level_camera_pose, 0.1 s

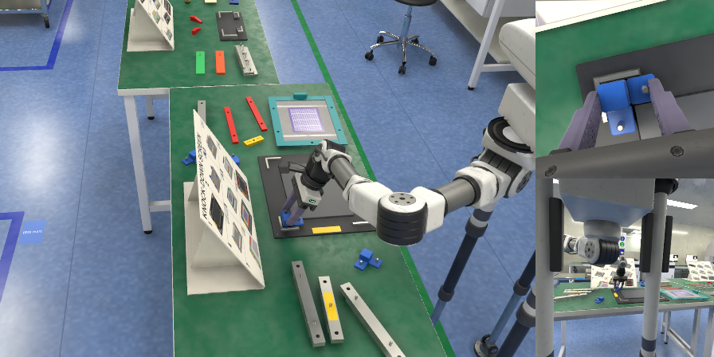R 109 1064 1087, -41 91 -6, -15 0 99, 49. Base. Camera 1905, 3 65 76, 100 -5 0
R527766522459591494485500599049 B500500500

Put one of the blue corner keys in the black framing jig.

R527768522459591494485500599036
